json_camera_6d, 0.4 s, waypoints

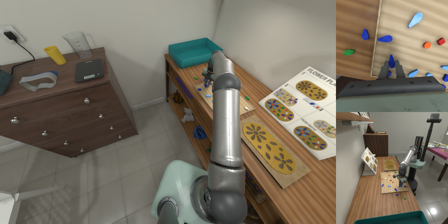R 300 -209 869, 0 57 82, 66 62 -43, 18. Base. Camera 640, 0 -57 -82
{"arm": {"position": [0.300, -0.209, 0.869], "rotation": [0.752, -0.544, 0.371, 0.659, 0.619, -0.427], "gripper": 0.018}, "base": [0.000, 0.000, 0.000]}

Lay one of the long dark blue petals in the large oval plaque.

{"arm": {"position": [0.360, -0.120, 0.770], "rotation": [0.740, -0.555, 0.379, 0.672, 0.609, -0.420], "gripper": 0.014}, "base": [0.000, 0.000, 0.000]}
